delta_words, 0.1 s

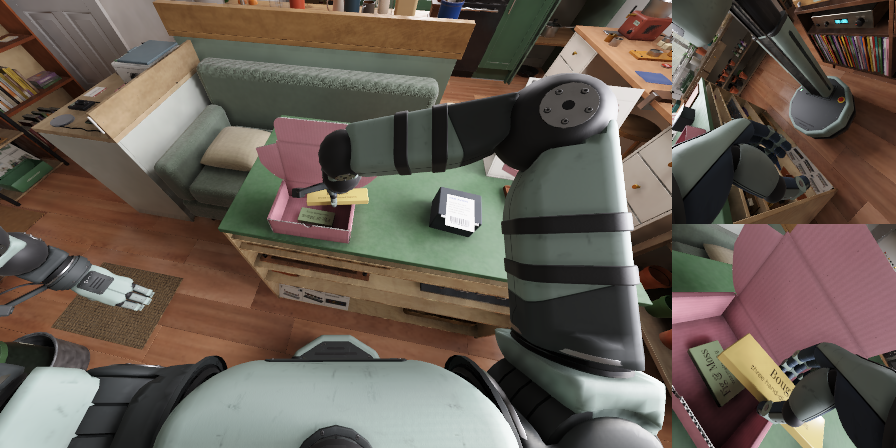R -5 456 382, 1 100 0, -3 0 100, 37, tips 13 13 105, 18 62 106, 4 62 105, -11 63 102. L -468 525 128, -17 98 5, -95 -18 25, 36, tips 13 -15 104, 17 -64 105, 3 -64 105, -11 -64 102. Base. Head 0 57. Camera 1441, 0 84 54, 100 0 0

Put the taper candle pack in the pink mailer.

R right 0 tipaway 0 close 15t501523494i499486497m500494498r500497499 L down 1 close 1t500500500i500500500m500499500r499500500 B504549469
